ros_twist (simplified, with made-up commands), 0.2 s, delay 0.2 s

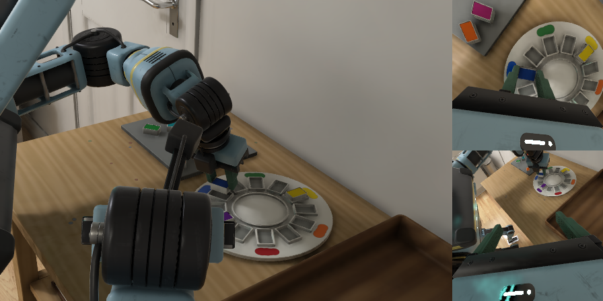R 389 -204 1088, 14 79 -60, 98 -19 -2, 110. L 578 203 871, 28 30 -91, 73 -68 0, 35. Base. Camera 304 -690 1474, 26 83 -50, 96 -26 6

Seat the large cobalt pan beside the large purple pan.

right_twist: {linear: {x: 0.000, y: 0.000, z: 0.000}, angular: {x: 0.00, y: 0.00, z: 0.00}}
right_gripper: {position: 0.110}
left_twist: {linear: {x: 0.001, y: -0.002, z: 0.002}, angular: {x: 0.00, y: 0.00, z: 0.00}}
left_gripper: {position: 0.030}
cmd_vel: {linear: {x: 0.000, y: 0.000}, angular: {z: 0.00}}
